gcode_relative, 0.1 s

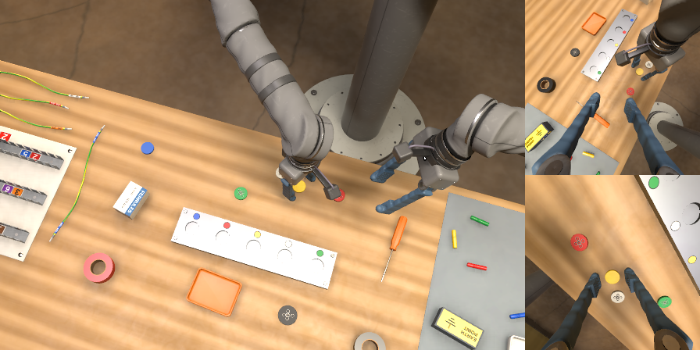R 561 39 18, 0 0 -100, 98 -20 0, 48. L 539 205 175, 36 -32 -88, -79 -61 -11, 50. Camera 945 208 1147, -29 -21 -93, -55 83 -1

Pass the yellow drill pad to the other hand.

T1 G91 G1 X-0.2 Y0.0 Z-0.5 A0.0 B0.0 C0.0 S26.4
